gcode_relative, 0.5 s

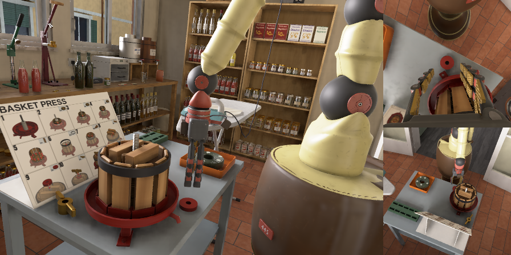R 376 -159 112, -1 0 -100, 29 96 0, 75. Base. Camera 644 466 460, -36 -89 -29, -93 34 11

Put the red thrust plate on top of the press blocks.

G91 G1 X-1.3 Y-0.7 Z-40.2
